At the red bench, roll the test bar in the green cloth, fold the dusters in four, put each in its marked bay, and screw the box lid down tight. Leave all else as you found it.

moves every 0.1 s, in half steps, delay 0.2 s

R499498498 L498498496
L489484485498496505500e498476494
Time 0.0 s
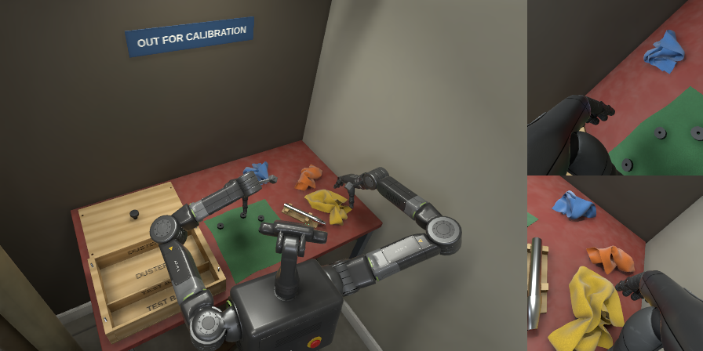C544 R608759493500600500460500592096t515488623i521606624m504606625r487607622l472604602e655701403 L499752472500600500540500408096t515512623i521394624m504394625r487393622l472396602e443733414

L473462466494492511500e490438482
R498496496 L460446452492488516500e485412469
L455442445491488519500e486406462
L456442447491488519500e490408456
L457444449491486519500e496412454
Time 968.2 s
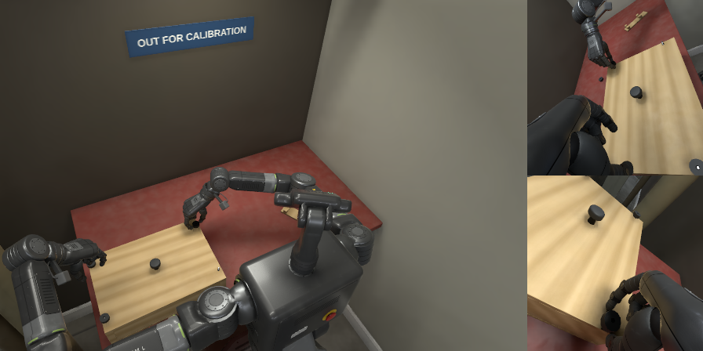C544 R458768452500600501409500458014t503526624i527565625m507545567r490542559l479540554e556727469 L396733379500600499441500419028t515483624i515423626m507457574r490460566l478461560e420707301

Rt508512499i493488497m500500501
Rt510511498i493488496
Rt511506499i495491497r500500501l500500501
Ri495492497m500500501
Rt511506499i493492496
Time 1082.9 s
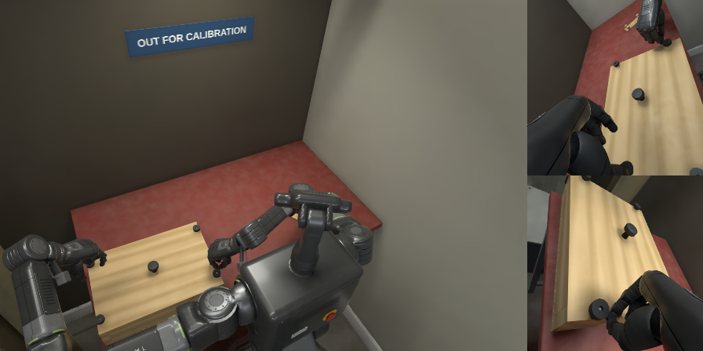C544 R485768407500600501400500509000t514542622i518552624m507543572r490540564l479539558e557738466 L397733379500600500441500419028t515483624i515423626m507457574r490460566l478461560e420707301

Ri499507500
hold
Ri499500500
Rt500501501i500499500
hold
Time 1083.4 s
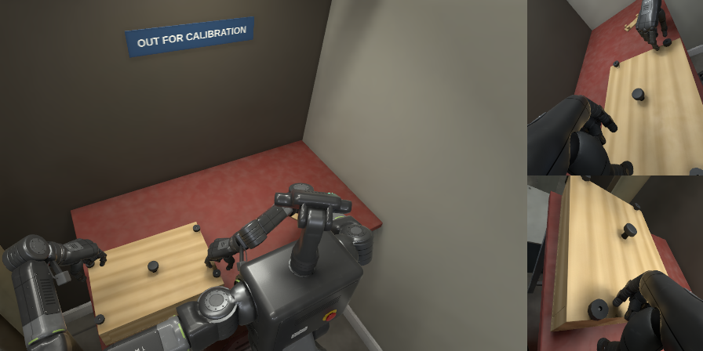C544 R485768407500600501400500509030t515515624i515579626m506543574r490540566l479539559e557737467 L397733379500600500441500419028t515483624i515423626m507457574r490460566l478461560e420707301

Ri500499500
hold
Rt500501500i500499500
hold
hold
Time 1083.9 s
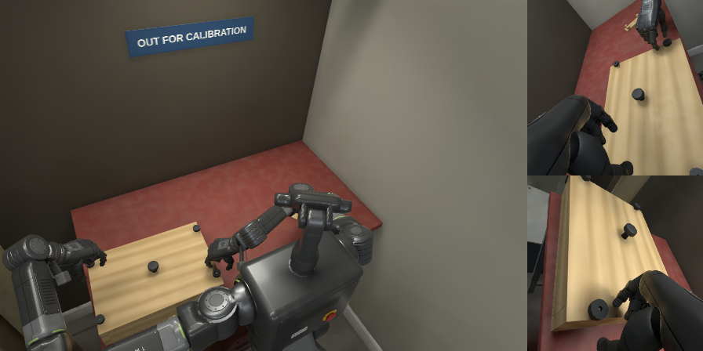C544 R485768407500600501400500509029t515516625i515578626m506543574r490540566l479539559e557737467 L397733379500600500441500419028t515483624i515423626m507457574r490460566l478461560e420707301

hold
hold
R501498497500496500500
R501498493500490500500
R500498489498486501500
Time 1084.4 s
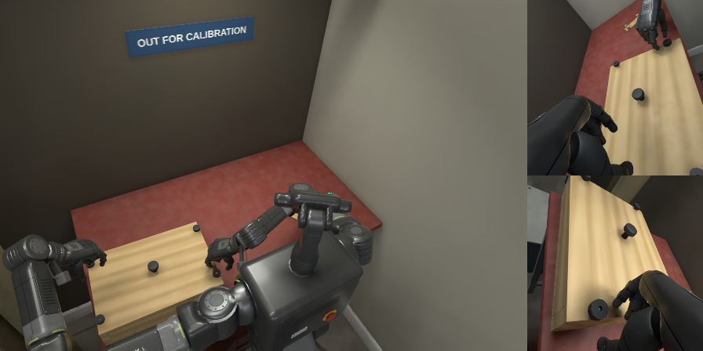C544 R485768407500600501400500509028t515517625i515577626m506543574r490540566l479539559e557738466 L397733379500600500441500419028t515483624i515423626m507457574r490460566l478461560e420707301

R497498488498484501500
R497498488498484501500
R499498487500482500500
R499498487500480500500
R499498487498478501500
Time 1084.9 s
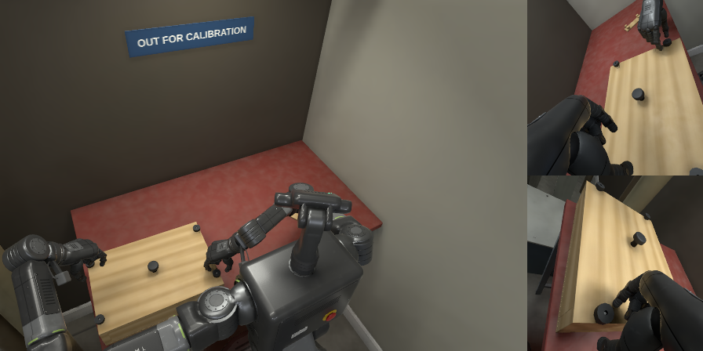C544 R484768405500600500400500497028t515517625i515577626m506543574r490540566l479539559e557737467 L397733379500600500441500419028t515483624i515423626m507457574r490460566l478461560e420707301

R498498490498476501500
R499498492500474500500
R500498494500470500500
R501498497498466501500
R502498499498464501500
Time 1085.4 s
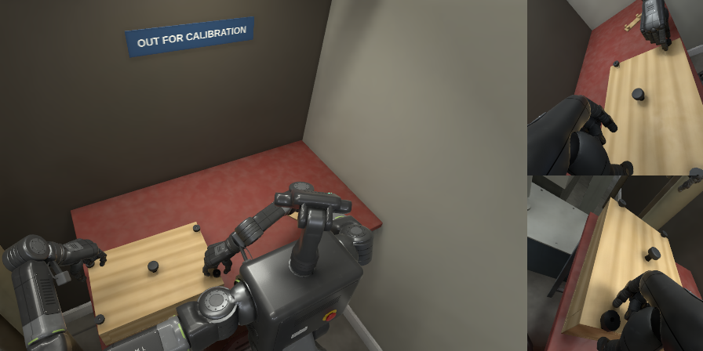C544 R483768401500600500403500477028t515517625i515577626m506543574r490540566l479539559e557736467 L397733379500600500441500419028t515483624i515423626m507457574r490460566l478461560e420707301

R503500501500466500500
R503500501500468500500
R502500504500470500500
R502498504498472501500
R502500504500474500500
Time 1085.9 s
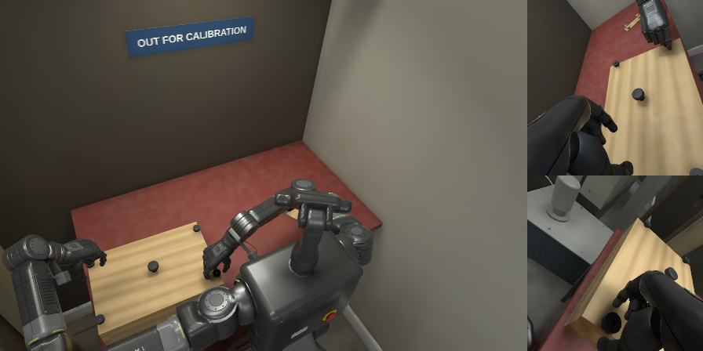C544 R483768401500600500414500449028t515517625i515577626m506543574r490540566l479539559e559734469 L397733379500600500441500419028t515483624i515423626m507457574r490460566l478461560e420707301

R503500503500478500500
R503498501500480500500
hold
hold
hold
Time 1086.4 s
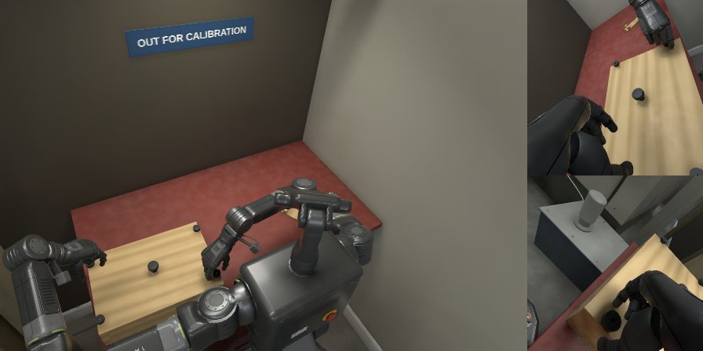C544 R484768401500600500427500431028t515517625i515577626m506543574r490540566l479539559e559733469 L397733379500600500441500419028t515483624i515423626m507457574r490460566l478461560e420707301

hold
R503500501
hold
R504500500
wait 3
R501498502t500505500i500494500
hold
R500498500t500505500i500493500
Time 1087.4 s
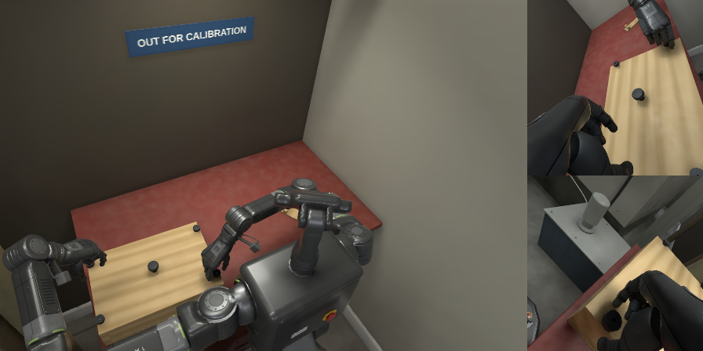C544 R484768401500600500428500430028t515517625i515577626m506543574r490540566l479539559e559733469 L397733379500600500441500419028t515483624i515423626m507457574r490460566l478461560e420707301

Rt500504500i500493500
Rt500504500i500493500
Rt500504500i500493500
Rt500505500i501493500
Rt500505500i500498499
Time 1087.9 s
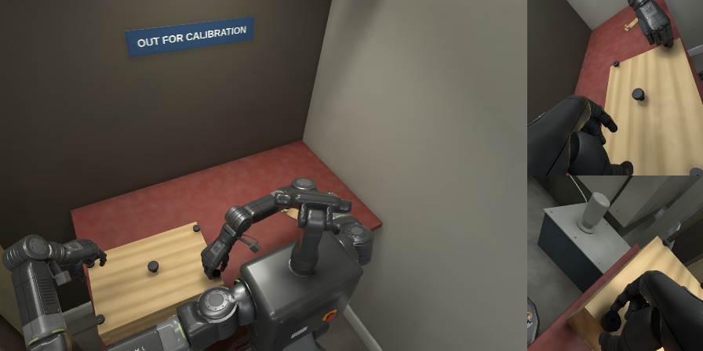C544 R483768401500600500428500430016t515524625i515567626m506543574r490540566l479539559e559733469 L397733379500600500441500419028t515483624i515423626m507457574r490460566l478461560e420707301

Rt500502500
Rt501514496i503482494m500500499r500500499l500500499
Rt502527490i505469488m500500497r500500497l500500497
Rt504536484i508460480
R503498501m500500497r500500497l501501497
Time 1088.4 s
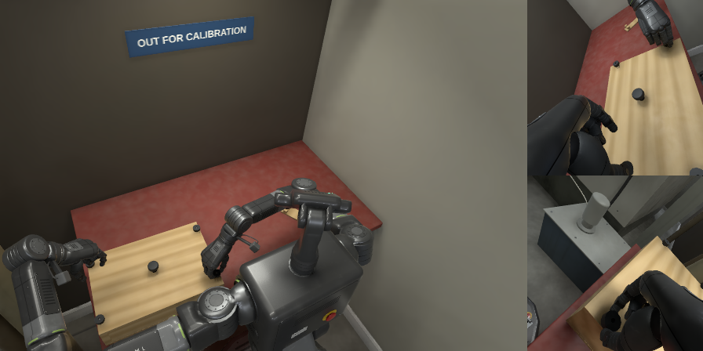C544 R483768401500600500428500430010t516528624i516564626m506543574r490540565l479539559e559733469 L397733379500600500441500419028t515483624i515423626m507457574r490460566l478461560e420707301

Rm500500497r500500497l501501498
Rt503535484m500500497l501501498
Rm500500497r500500497l500500498
hold
Rm500500497r500501497l500500498
hold
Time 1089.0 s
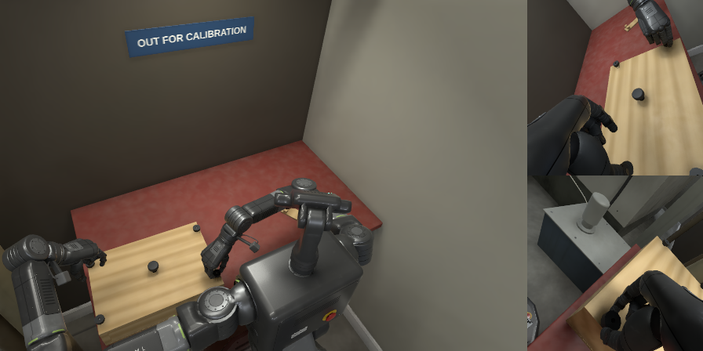C544 R483768401500600500428500430009t516529624i515563626m507544568r490540560l479540554e559733469 L397733379500600500441500419028t515483624i515423626m507457574r490460566l478461560e420707301

Rm500500497r500501498l500501498
hold
hold
R503498501500506500500m500501498r500501499l500501499
R503498501500514500500e501494502
R503498501500520500500
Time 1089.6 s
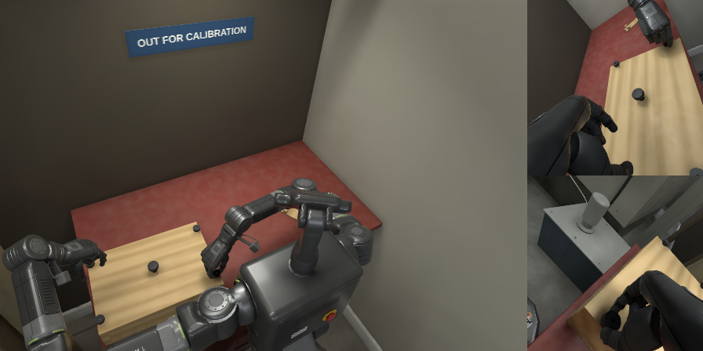C544 R483768401500600500428500431009t516529624i515563626m507544564r490541557l478541551e559733469 L397733379500600500441500419028t515483624i515423626m507457574r490460566l478461560e420707301

R501498502500520500500r499501499
R501498502500520500500
R502498504501520502500
R502498504501520502500
R502498504500520500500
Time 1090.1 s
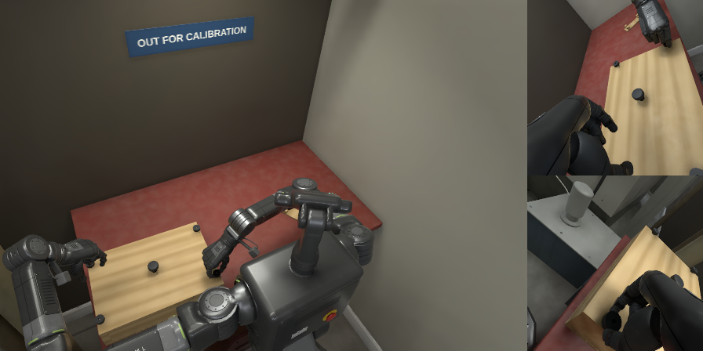C544 R484768401500600500418500443010t512529624i515563626m507545563r490543556l478542551e559733469 L397733379500600500441500419028t515483624i515423626m507457574r490460566l478461560e420706301

R500498504500520500500t509535484
R500498504500518500500
R500498504500512500500
Rt512535484i507463481
hold
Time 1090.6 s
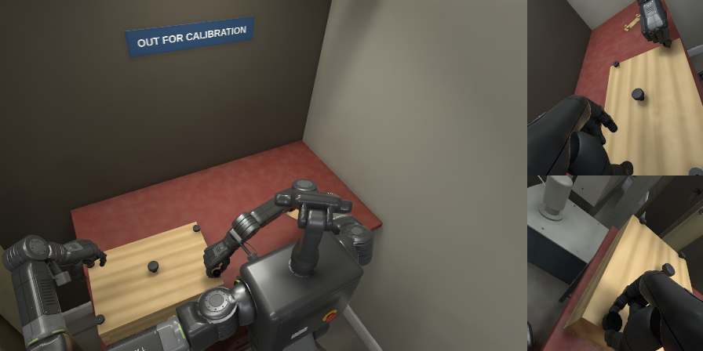C544 R484768401500600499410499457009t509529624i516562626m507545563r490543556l478542551e559734469 L397733378500600500441500419028t515483624i515423626m507457574r490460566l478461560e420706301

Rt513536484
hold
R500498506502506499500
R502498506502514499500t514536483
R502498506502518499500
R502498506500520500500
R502498506500522500500t516536483
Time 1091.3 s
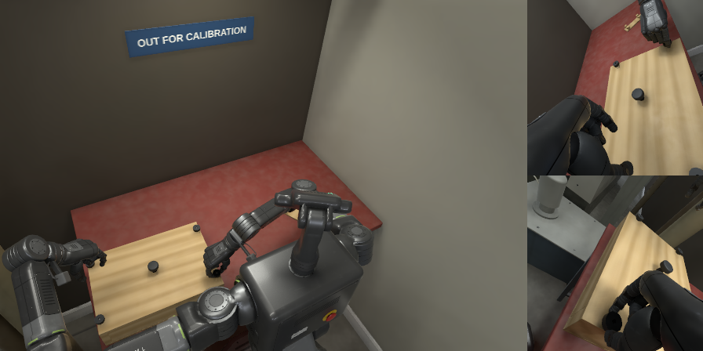C544 R483768401500600499408500462009t510529624i516562626m507545563r490543556l478542551e559735468 L397733378500600500441500419028t515483624i515423626m507457574r490460566l478461560e420706301

R500498506500522500500
R500498506502518499500e486496497
Rt519537483
hold
hold
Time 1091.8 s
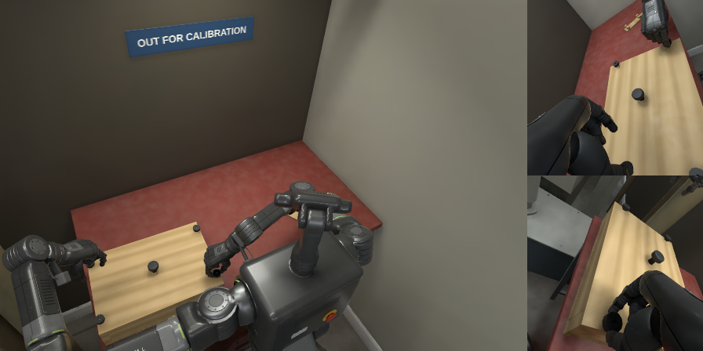C544 R483768401500600499403499476009t508529623i517562626m507545563r490543556l478542551e558736467 L397733378500600500441500419028t515483624i515423626m507457574r490460566l478461560e420707301

Rt521537482i506465482
R501498502500500500500
hold
R502498504
hold
R501498502500500500500
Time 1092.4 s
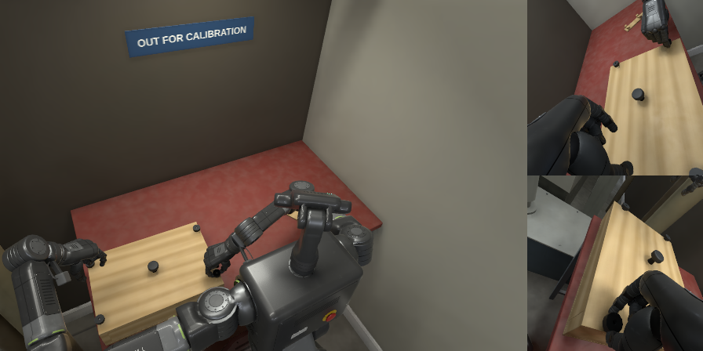C544 R483768401499600499403499476009t508529623i517561626m507545563r490543556l478542551e557735468 L397733379500600500441500419028t515483624i515423626m507457574r490460566l478461560e420707301

hold
Rt522538482i506466483
hold
R503498501t520538483i506467483
Rt511519495i501483494
Rt499500500i499500500
Rt500499500i500501500
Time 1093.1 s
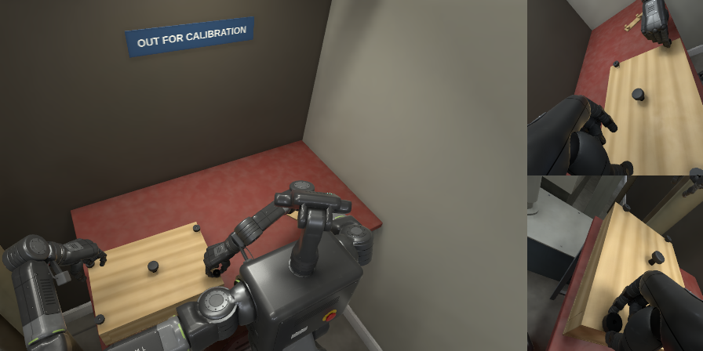C544 R483768401499600499403499475009t508528623i517561626m507545563r490543556l478542551e557735468 L397733379500600500441500419028t515483624i515423626m507457574r490460566l478461560e420707301

Rt502499500i501502500
Rt502498500i500502500
Rt502497500i500502500
Rt505493500i499509499m500499505r500498503l500499501
Rt506491501i499514499m500498507r500498506l501498505
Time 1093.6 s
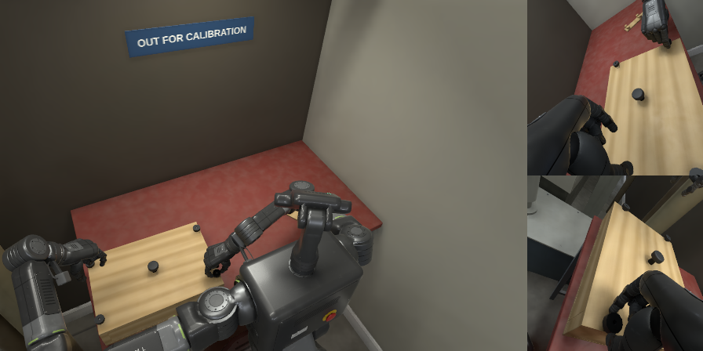C544 R483768401499600499403499476014t507526623i517564626m507545563r490543556l478542551e557735468 L397733379500600500441500419028t515483624i515423626m507457574r490460566l478461560e420707301

Rt505494501i499511500m500498508r500499504l500498504
Rt503497500i499504500m500500506r500501505l500500504
Rt502500500m500501504r500500505l501499504
Rm500501503l501499504
Rr500499503
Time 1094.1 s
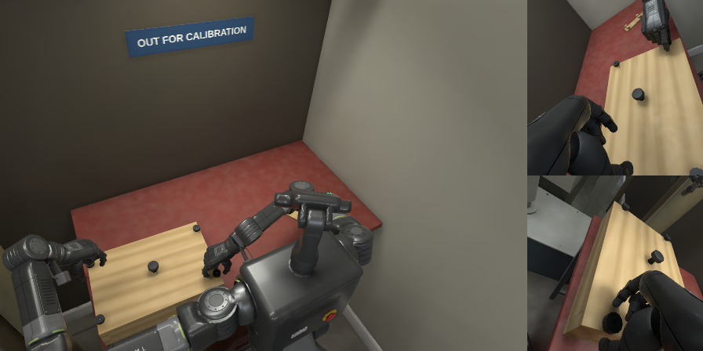C544 R483768401500600499403499476028t513517624i515577625m507543571r490541561l478540555e557735467 L397733379500600500441500419028t515483624i515423626m507457574r490460566l478461560e420707301

hold
Rl500500501
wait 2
R501492502502504499500t501496500i500503500 Lt499503500i500497500
R502486504502506499500t501491500i500509500 Lt499509500i500492500
R501480502t500486500i500514500 Lt500514500i501487500
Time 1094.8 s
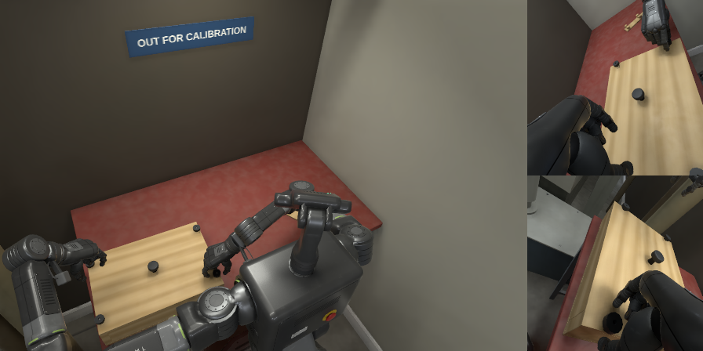C544 R483768401500600499403499476028t514517624i515577625m507544574r490540566l478539560e557735467 L397733379500600500441500419028t515483624i515423626m507457574r490460566l478461560e420707301

R500478500500502500500t500483500i500517500 Lt500517500i500484500
R499476498502502499500t500483500i500514500 Lt500518500i500486500
R500476500t500484498i500514498 Lt500516498i500485498
R503474501500502500500i500509498
R504472505500502500500t500495499
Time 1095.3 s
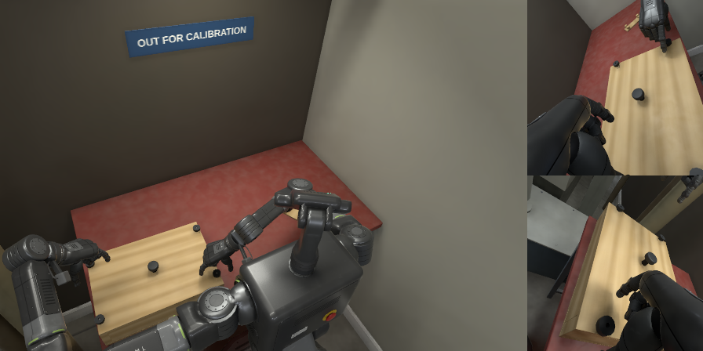C544 R483763401500600501402500479061t515495625i515598625m507544574r490540566l478539560e555733467 L397733379500600500441500419061t515506625i515402626m507457574r490460566l478461560e420707301

R508470510500502500500
R513470516500504500500
R519470525
R523468534500504500500
R529468542500504500500
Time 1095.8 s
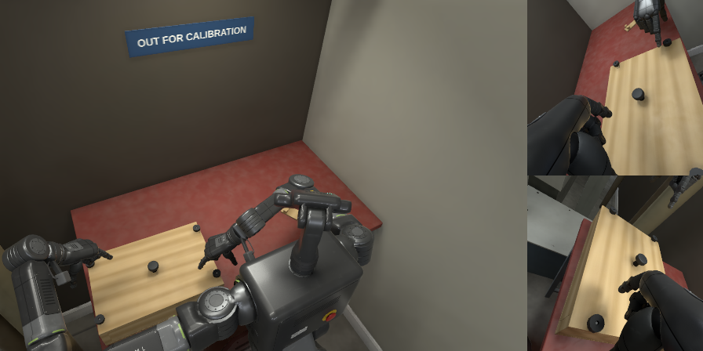C544 R485756403500600501402500482072t515487623i515605624m507544574r490540566l478539560e555728469 L397733379500600500441500419071t515512623i515395624m507457574r490460566l478461560e420707301

R535468546500506500500
R540468553
R543468560502504499500
R547468565500506500500
R550468568500506500500
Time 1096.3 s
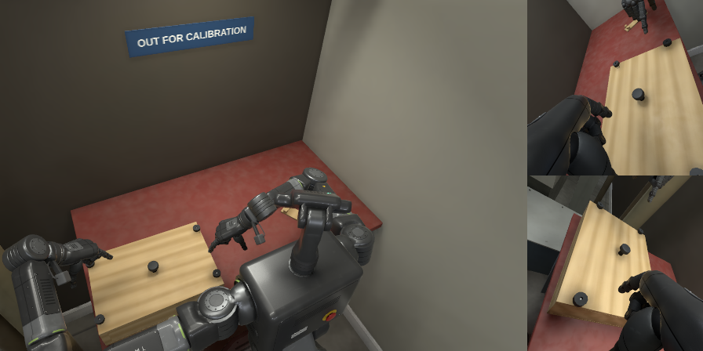C544 R493748415500600501401500485072t515488623i515605624m507544574r490540566l478539560e566724474 L397733379500600500441500419071t515512623i515395624m507457574r490460566l478461560e420707301

R552470572500504500500
R553470573499504498500
R552472572499504498500
R549474570500504500500
R549474570500504500500
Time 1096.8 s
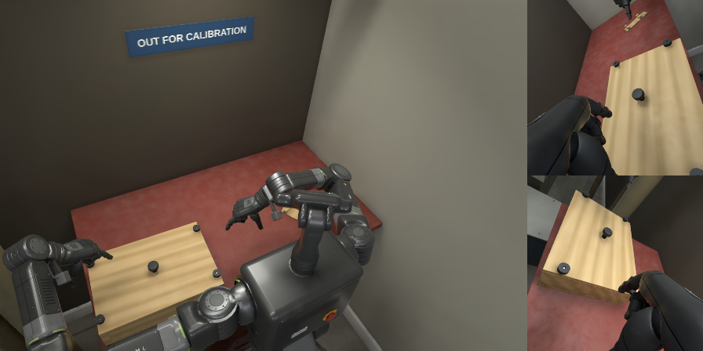C544 R506740433500600500401500490072t515488623i515605624m507544574r490540566l478539560e588721478 L397733379500600500441500419071t515512623i515395624m507457574r490460566l478461560e420707301

R548476567500504500500
R546478563502504499500
R544480558
R540482553499502498500
R532484545e541488489
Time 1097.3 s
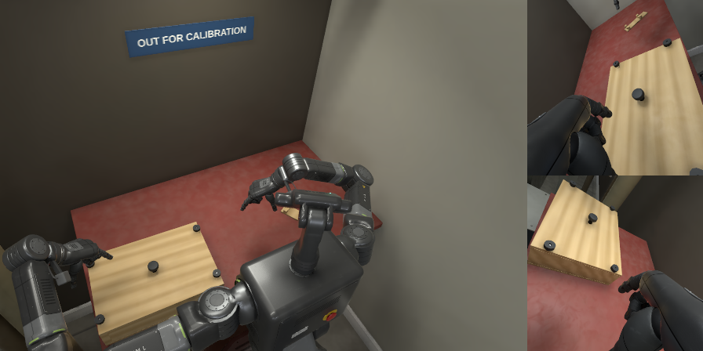C544 R517734450500600501400500493072t515488623i515605624m507544574r490540566l478539560e607719476 L397733379500600500441500419071t515512623i515395624m507457574r490460566l478461560e420707301

R521490528500502500500e527490493
hold
hold
hold
hold
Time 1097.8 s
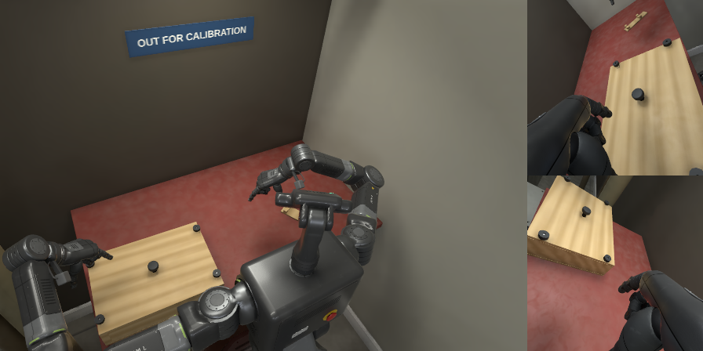C544 R523732457500600501400500495072t515488623i515605624m507544574r490540566l478539560e616717473 L397733379500600500441500419071t515512623i515395624m507457574r490460566l478461560e420707301

hold
hold
L502498504
L502498504
hold
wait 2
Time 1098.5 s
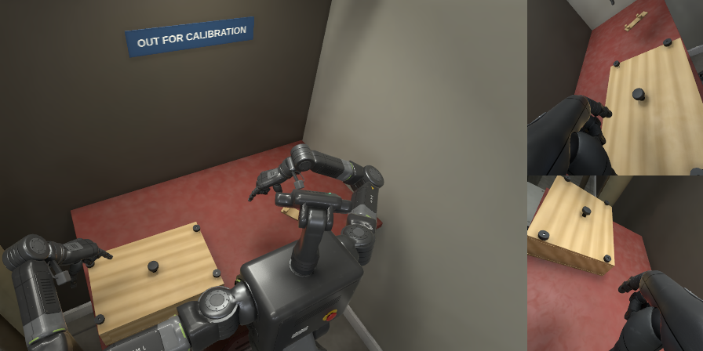C544 R523732457500600501400500495072t515488623i515605624m507544574r490540566l478539560e616717473 L396733379500600500441500419071t515512623i515395624m507457574r490460566l478461560e420707301

hold
hold
hold
hold
hold
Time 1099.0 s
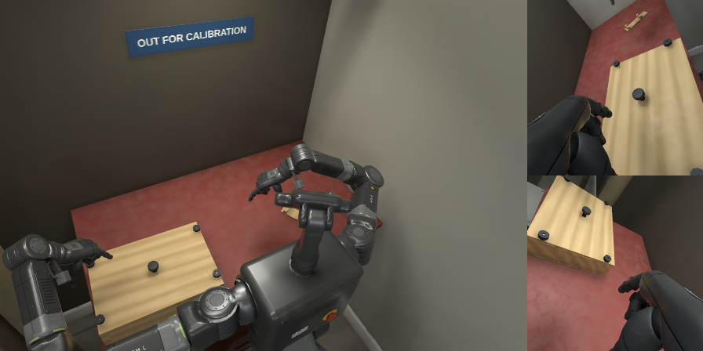C544 R523732457500600501400500495072t515488623i515605624m507544574r490540566l478539560e616717473 L396733379500600500441500419071t515512623i515395624m507457574r490460566l478461560e420707301

hold
hold
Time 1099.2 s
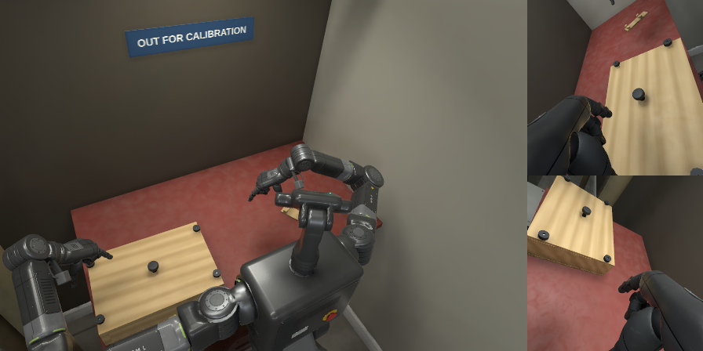C544 R523732457500600501400500495072t515488623i515605624m507544574r490540566l478539560e616717473 L396733379500600500441500419071t515512623i515395624m507457574r490460566l478461560e420707301

hold
hold
hold
hold
hold
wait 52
done
